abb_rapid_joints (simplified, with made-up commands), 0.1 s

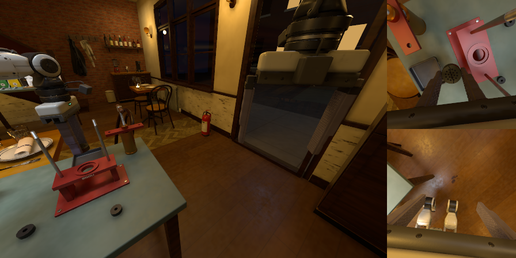R joints 140 16 -111 76 -43 98 -126, 434 -75 243, 0 0 -100, 0 -100 0, 128. L joints -13 122 9 82 123 -89 127, 404 525 127, -1 -1 -100, -78 -63 1, 47. Torso joints 196. Base. Head 17 27. Camera 158 27 394, 85 26 -46, 29 -96 0
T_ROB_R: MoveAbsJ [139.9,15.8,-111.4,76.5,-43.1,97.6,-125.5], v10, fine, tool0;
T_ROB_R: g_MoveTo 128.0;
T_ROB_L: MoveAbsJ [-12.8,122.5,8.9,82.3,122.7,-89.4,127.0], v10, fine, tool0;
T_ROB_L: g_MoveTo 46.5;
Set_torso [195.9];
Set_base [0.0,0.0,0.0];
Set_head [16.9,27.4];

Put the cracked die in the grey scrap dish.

T_ROB_L: MoveAbsJ [-23.3,122.8,12.0,71.6,123.1,-86.8,119.7], v500, fine, tool0;
T_ROB_L: g_MoveTo 36.8;
Set_base [-0.3,0.0,0.0];
